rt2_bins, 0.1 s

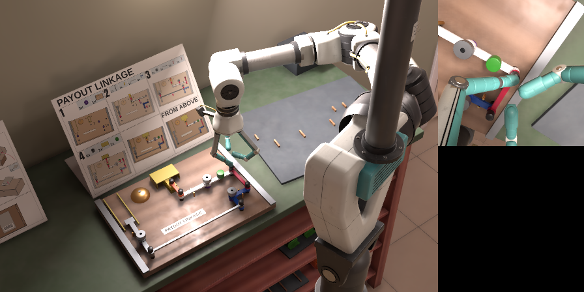R 470 -161 65, 1 1 -100, -29 -96 -1, 12, tips 0 6 196, 14 8 146, -13 8 146. Base. Camera -389 808 1395, 49 -53 -70, -76 -65 -4

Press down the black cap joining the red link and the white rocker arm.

0 128 128 128 128 128 128 237 128 126 129 128 128 128 128 128 128 128 128 128
